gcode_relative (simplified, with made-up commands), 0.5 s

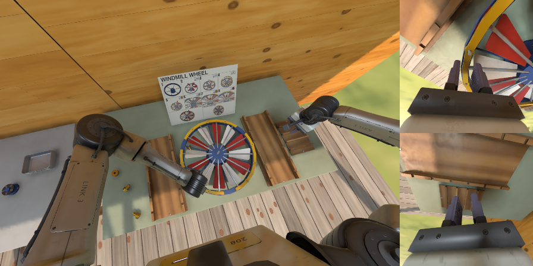R 356 -509 193, 0 1 -100, 95 32 1, 22. L 229 0 105, 0 0 -100, 62 -78 0, 26. Base. Head -15 69. Camera 214 -15 801, 35 -9 -93, -26 -97 0

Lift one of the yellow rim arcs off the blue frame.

T2 G91 G1 X1.1 Y1.5 Z-17.7 A-0.1 B0.4 C0.4 S26.1
